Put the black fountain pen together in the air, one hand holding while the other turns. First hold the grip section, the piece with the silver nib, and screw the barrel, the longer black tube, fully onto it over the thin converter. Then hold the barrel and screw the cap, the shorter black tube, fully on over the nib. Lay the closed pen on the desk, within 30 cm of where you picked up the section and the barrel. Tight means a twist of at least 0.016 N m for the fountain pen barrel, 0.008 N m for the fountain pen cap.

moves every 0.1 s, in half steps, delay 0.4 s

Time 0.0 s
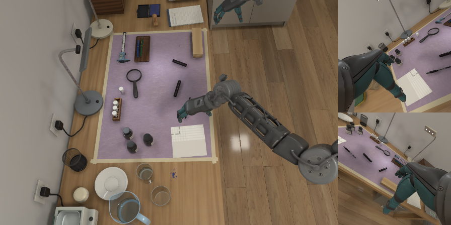C562 R553749503501600500400501500096t515488623i521606624m504606625r487607622e636638534 L508750377501600499600499501096t515512623i521394624m504394625r487393622e591692307

hold
B500500505
B500500517
B500500533
B500500550
B500500563
B500500571
B500500575
B500500574
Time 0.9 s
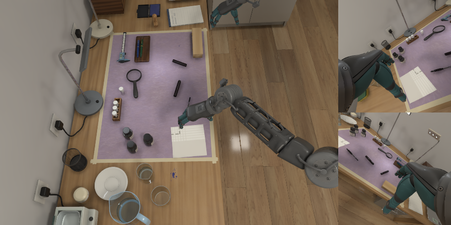C562 R545749495501600500400501492096t515488623i521606624m504606625r487607622e624638533 L509750365500600499600500509096t515512623i521394624m504394625r487393622e598692303

B500500568
B500500558
B500500544
B500500528
hold
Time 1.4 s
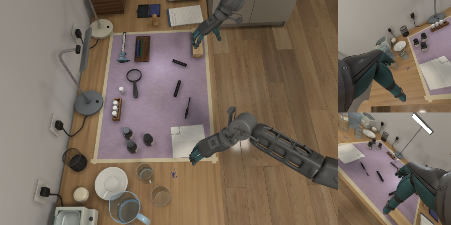C562 R522748464501600501406501467096t515488623i521606624m504606625r487607622e590638521 L520750330501600500594500533096t515512623i521394624m504394625r487393622e622692292

hold
hold
hold
hold
hold
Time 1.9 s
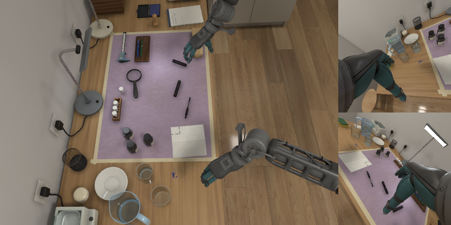C562 R516749453501600501409501459096t515488623i521606624m504606625r487607622e579638515 L526750319501600500591500541096t515512623i521394624m504394625r487393622e631692289

R498500500
R494498501500500502500
R488496502503502506500
R482492501503502507500
R478492502504502509500e529538511
R473490505504502511500e532548508
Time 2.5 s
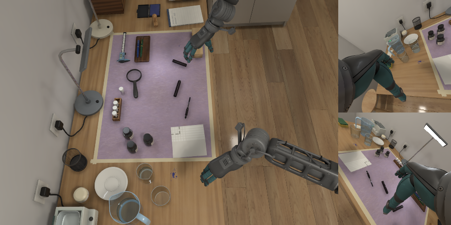C562 R516748453500600501409500459096t515488623i521606624m504606625r487607622e579639515 L526750319501600500591500541096t515512623i521394624m504394625r487393622e630692289

R471492508506504511500e540558508
R471490508506504509500e544566504
R471490508506504509500e547574499
R475492509507504507500e549582492
R479494508507504505500e550586484
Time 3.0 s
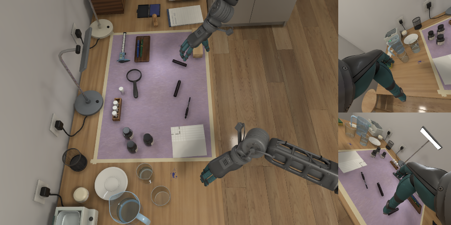C562 R511747454493600504408495460096t515488623i521606624m504606625r487607622e586648517 L526750319501600500591500541096t515512623i521394624m504394625r487393622e630692289

R483498507506502501500e548588476
R489504504506500499500e546590467
R496506499506498497500e545592457
R500508492503496493500e543590449
R506512487500494492500e538586442
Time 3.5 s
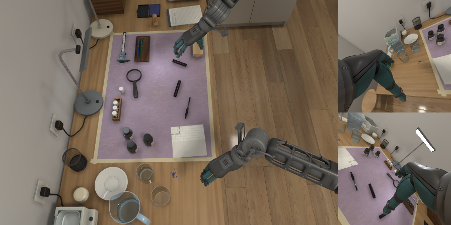C562 R504745456488599510407493463096t515488623i521606624m504606625r487607622e598668515 L526750319501600500591500541096t515512623i521394624m504394625r487393622e630692289

R508514480498490492500e532580437
R512514475497488493500e530572433
R513512471494486491500e525566432
R514512467492484491500e521556431
R515512464493484493500e518548435
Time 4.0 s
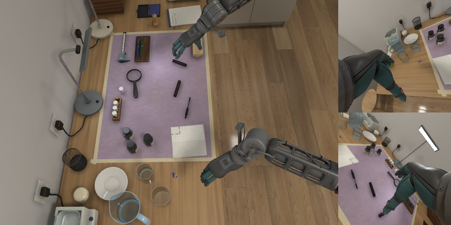C562 R504747454493599511408498460096t515488623i521606624m504606625r487607622e608690502 L526750319501600500591500541096t515512623i521394624m504394625r487393622e630692289

R514510465493486495500e515538440
R512508467493486497500e510532447
R509506472493488497500e508524456
R508504478495490497500e506518466
R505502485496494499500e504512477
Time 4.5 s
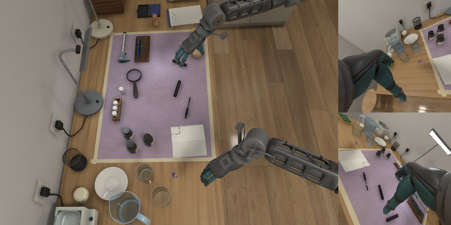C562 R508750446498600505414501448096t515488623i521606624m504606625r487607622e613704485 L526750319501600500591500541096t515512623i521394624m504394625r487393622e630692289

hold
R502500498
hold
hold
hold
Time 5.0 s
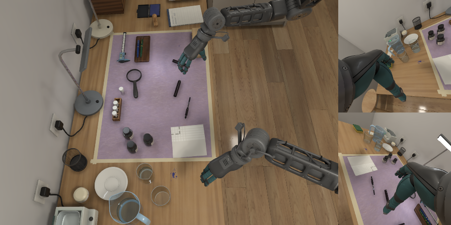C562 R510751440500600500419500441096t515488623i521606624m504606625r487607622e614708478 L526750319501600500591500541096t515512623i521394624m504394625r487393622e630692289

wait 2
Re500506500 Le500504498
hold
Re498514502 L500498500e499512496
R500498500e497516505 Le499514494
Re497522505 Le499518494
Re497522505 Le499518494
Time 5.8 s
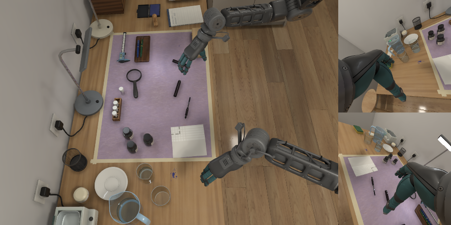C562 R510751440500600500419500441096t515488623i521606624m504606625r487607622e614709478 L526750319501600500591500541096t515512623i521394624m504394625r487393622e630693289

Re495524505 Le499520494
Re493526505 Le498522492
Re493528505 Le497524493
R500498500e493532505 Le497526493
Re491534506 Le497528493
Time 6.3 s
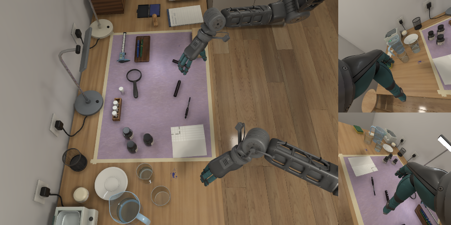C562 R510751440500600500419500442096t515488623i521606624m504606625r487607622e614714479 L526750319501600500591500541096t515512623i521394624m504394625r487393622e630697288

Re489536506 Le494530491
Re487538507 Le494532491
Re487540507 Le494532491
Re485540507 Le493532493
Re485540507 Le493532493
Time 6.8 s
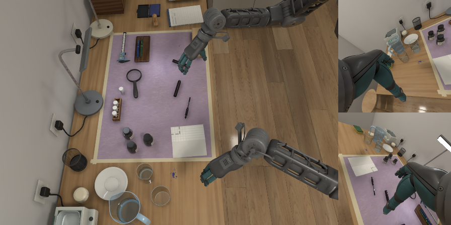C562 R510751440500600500419500442096t515488623i521606624m504606625r487607622e612722480 L526750319501600500591500541096t515512623i521394624m504394625r487393622e629704286

Re483540507 Le493532493
Re483540505 Le491532494
Re481538506 Le491532496
Re481538506 Le491532496
Re481538506 Le491532496
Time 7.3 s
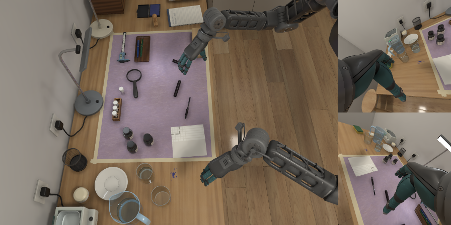C562 R510751440500600500419500442096t515488623i521606624m504606625r487607622e608732482 L526750319501600500591500541096t515512623i521394624m504394625r487393622e627712284

Re479538506 Le489530496
Re479536506 Le489530496
Re478536504 Le489530496
Re476536505 Le489530496
Re476536505 Le489530496
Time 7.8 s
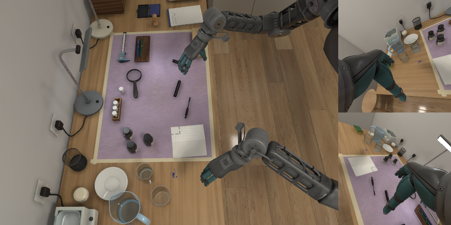C562 R510751440500600500419500442096t515488623i521606624m504606625r487607622e603741483 L526750319501600500591500541096t515512623i521394624m504394625r487393622e625720283

R502500500e474534505 Le487530496
Re474534505 Le487530498
Re472534503 Le487528498
Re472532503 Le487528498
Re472532503 L500500500e487528498
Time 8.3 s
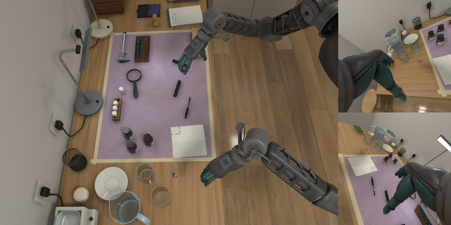C562 R510751440500600500419500442096t515488623i521606624m504606625r487607622e598750484 L526750319500600500591500541096t515512623i521394624m504394625r487393622e622728282

Re472530503 Le487528498
Re472530501 Le485526499
R500502500e474526503 Le488524500
Re476522503 Le490520500
Re480518502 Le492516500
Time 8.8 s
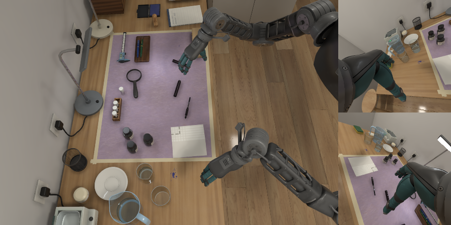C562 R510751440500600500419500442096t515488623i521606624m504606625r487607622e591758485 L526750319501600500591500541096t515512623i521394624m504394625r487393622e619735281

Re484516501 Le492514500
Re486512501 Le494512501
Re488510500 Le496512501
L500502500
Re492508502 Le498506498
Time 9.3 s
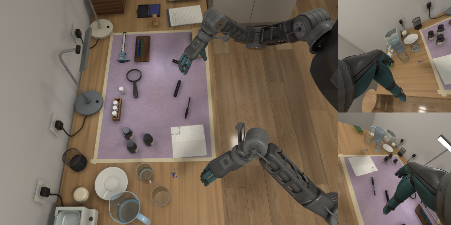C562 R510751440500600500419500442096t515488623i521606624m504606625r487607622e585764486 L526750319501600500591500541096t515512623i521394624m504394625r487393622e616739281

hold
hold
hold
hold
hold
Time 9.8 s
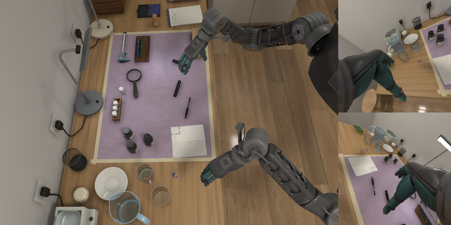C562 R510751440500600500419500442096t515488623i521606624m504606625r487607622e583766486 L526750319501600500591500541096t515512623i521394624m504394625r487393622e615741281

hold
Li501500500r500511501
Li502500500m501500500r500542494
Li502500500m502500500r502564467
Lr503551448
Lr502524455
Lr501503476
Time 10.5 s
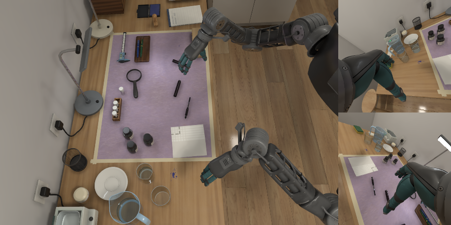C562 R510751440500600500419500442096t515488623i521606624m504606625r487607622e583766486 L526750319501600500591500541096t515512623i522395624m504394625r487400622e615741281

Lr500500492
Lr500500496
Lr500500498
Ri501500500r500489501
Ri502500500m501500500r500458494
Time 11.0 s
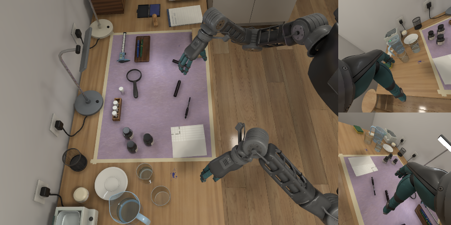C562 R510751440500600500419500442096t515488623i521606624m504606625r487607622e583766486 L526750319501600500591500541096t515512623i523394624m506394625r490460569e615741281

Rm502500500r502437467
Ri502500500m502500500r503449447
Rr502477457
Rr501496479
Rr500499493
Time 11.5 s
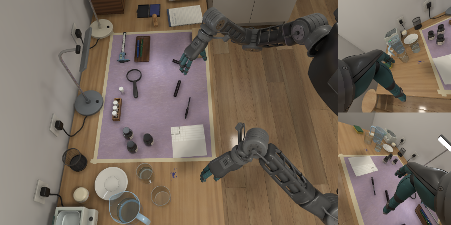C562 R510751440500600500419500442096t515488623i523605624m505606625r488563614e583766486 L526750319501600500591500541096t515512623i523394624m506394625r490460566e615741281

Rt500501500i500499500m500499500r500500495 Lt500499500i501501500m500501500
R500500500500492500500t500512501i500485501m500488500e500494510 Lt500488501i501515501m500512500
R500502500500480500500e501482526 Li500515501
R497504496500464500500t500514501i500487500m500488500r500500499 Lt500486501i500513500m500512500
R496508491500446500500t500512500i500489500m500488500 L500500500t500490500i500511500m500512500
